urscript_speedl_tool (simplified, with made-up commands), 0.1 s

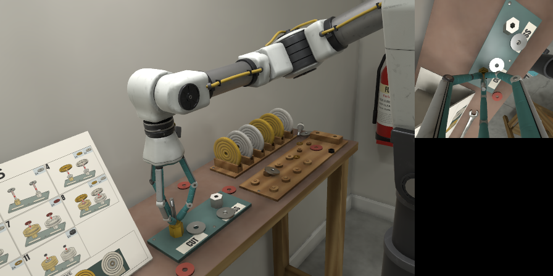R -122 466 664, 0 100 0, 71 0 -70, 7, tips 0 -11 199, 8 4 200, -9 4 200. Base. Camera 515, -4 39 92, 99 10 0

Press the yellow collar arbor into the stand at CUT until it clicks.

speedl(in_tool([0.005, -0.025, -0.059, 0.02, 0.04, 0.09]), a=5)
rq_move(247)
set_thumb([0.000, 0.000, 0.000])
set_index([0.000, 0.000, 0.000])
set_middle([0.000, 0.000, 0.000])
set_base([0.000, 0.000, 0.00])
